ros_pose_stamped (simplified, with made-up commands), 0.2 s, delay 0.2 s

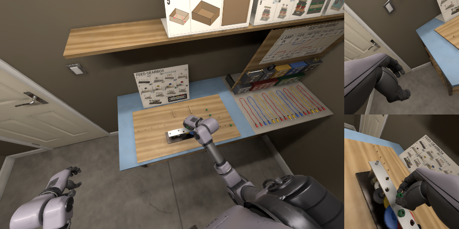R 420 -272 125, 3 -1 -100, 96 26 3, 8, tips 15 35 124, 22 60 125, 5 56 125, -12 43 56, -28 40 51. L 440 389 206, 0 0 -100, -100 0 0, 44, tips 15 -18 124, 23 -76 126, 5 -76 125, -13 -76 122, -34 -77 109. Base. Head -29 62. Camera 216 -32 871, 41 -23 -88, -49 -87 0
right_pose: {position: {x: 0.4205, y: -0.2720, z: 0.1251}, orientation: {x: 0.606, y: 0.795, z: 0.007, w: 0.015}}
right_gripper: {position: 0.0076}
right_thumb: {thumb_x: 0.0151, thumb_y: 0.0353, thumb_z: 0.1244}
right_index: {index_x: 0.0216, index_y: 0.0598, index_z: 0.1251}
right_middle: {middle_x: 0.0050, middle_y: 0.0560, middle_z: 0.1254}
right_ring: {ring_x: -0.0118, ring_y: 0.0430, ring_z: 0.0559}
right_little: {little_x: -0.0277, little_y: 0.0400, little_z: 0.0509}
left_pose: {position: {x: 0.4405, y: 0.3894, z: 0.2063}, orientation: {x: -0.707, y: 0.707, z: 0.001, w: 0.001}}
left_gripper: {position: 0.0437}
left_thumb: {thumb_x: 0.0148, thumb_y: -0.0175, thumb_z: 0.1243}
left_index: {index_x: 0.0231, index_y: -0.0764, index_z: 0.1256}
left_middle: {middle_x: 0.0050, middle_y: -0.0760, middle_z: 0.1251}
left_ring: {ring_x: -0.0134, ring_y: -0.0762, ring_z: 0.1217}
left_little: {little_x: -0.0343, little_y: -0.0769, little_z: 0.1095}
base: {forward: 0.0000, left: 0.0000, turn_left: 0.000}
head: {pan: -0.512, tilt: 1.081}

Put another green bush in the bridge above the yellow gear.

right_pose: {position: {x: 0.4218, y: -0.2716, z: 0.1221}, orientation: {x: 0.606, y: 0.795, z: 0.008, w: 0.015}}
right_gripper: {position: 0.0000}
right_thumb: {thumb_x: 0.0153, thumb_y: 0.0430, thumb_z: 0.1222}
right_index: {index_x: 0.0216, index_y: 0.0560, index_z: 0.1235}
right_middle: {middle_x: 0.0050, middle_y: 0.0514, middle_z: 0.1232}
right_ring: {ring_x: -0.0116, ring_y: 0.0424, ring_z: 0.0562}
right_little: {little_x: -0.0274, little_y: 0.0396, little_z: 0.0511}
left_pose: {position: {x: 0.4406, y: 0.3894, z: 0.2064}, orientation: {x: -0.707, y: 0.707, z: 0.001, w: 0.001}}
left_gripper: {position: 0.0439}
left_thumb: {thumb_x: 0.0144, thumb_y: -0.0169, thumb_z: 0.1241}
left_index: {index_x: 0.0235, index_y: -0.0764, index_z: 0.1257}
left_ring: {ring_x: -0.0136, ring_y: -0.0760, ring_z: 0.1217}
left_little: {little_x: -0.0347, little_y: -0.0766, little_z: 0.1095}
base: {forward: 0.0000, left: 0.0002, turn_left: 0.000}
head: {pan: -0.510, tilt: 1.079}
